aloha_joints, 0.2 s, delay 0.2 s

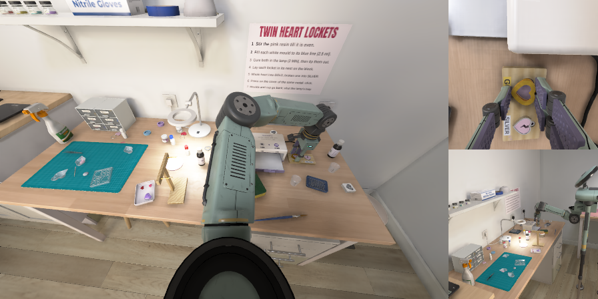R joints -5 108 111 80 76 71 -161, 767 -318 36, 14 -1 -99, 99 2 14, 32. Torso joints 599. Base. Head 4 45. Camera 237 6 581, 70 5 -71, 7 -100 0
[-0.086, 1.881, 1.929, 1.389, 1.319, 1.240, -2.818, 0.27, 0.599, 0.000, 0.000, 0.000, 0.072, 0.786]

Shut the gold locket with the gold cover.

[-0.079, 1.865, 1.924, 1.349, 1.298, 1.260, -2.783, 0.23, 0.599, 0.000, 0.000, 0.000, 0.071, 0.786]
